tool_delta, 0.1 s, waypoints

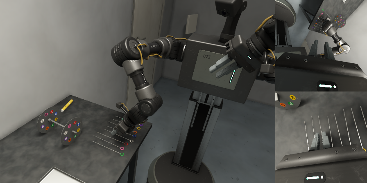R -56 675 742, -53 81 25, 41 -1 91, 11. L 282 243 587, -51 79 35, -84 -53 -3, 22. Camera 1576, 4 50 86, 100 -9 0

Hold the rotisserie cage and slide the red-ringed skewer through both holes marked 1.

R500500501 L500500501500500499500
